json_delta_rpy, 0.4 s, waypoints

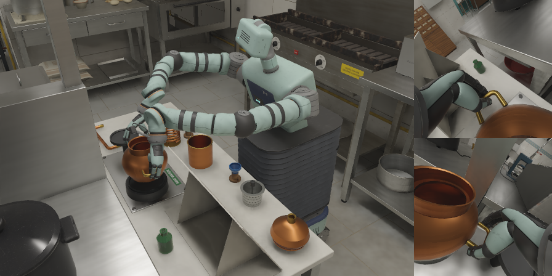R 719 -48 148, 2 27 -96, 99 -13 -2, 52, tips 13 8 104, 17 73 105, 3 72 105. L 748 159 146, 22 -21 -95, -14 -97 19, 2, tips 13 -32 104, 16 -47 105, 4 -45 105. Base. Camera 1049 1132 927, -40 -74 -54, -87 49 -3

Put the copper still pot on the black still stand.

{"right": {"position": {"x": 12.9, "y": 4.0, "z": -18.8}, "rotation": {"roll": 0.1, "pitch": -0.3, "yaw": 2.2}, "grip": 0.47, "thumb": {"thumb_x": 1.5, "thumb_y": 20.9, "thumb_z": -2.8}, "index": {"index_x": -0.3, "index_y": -12.9, "index_z": -0.9}, "middle": {"middle_x": 0.2, "middle_y": -6.4, "middle_z": -1.0}}, "left": {"position": {"x": 3.1, "y": 4.3, "z": -18.9}, "rotation": {"roll": 0.2, "pitch": -0.4, "yaw": 2.5}, "grip": 0.00, "thumb": {"thumb_x": 2.1, "thumb_y": -14.5, "thumb_z": -5.4}, "index": {"index_x": 0.2, "index_y": 12.1, "index_z": -5.0}, "middle": {"middle_x": -0.8, "middle_y": 4.3, "middle_z": -2.3}}}
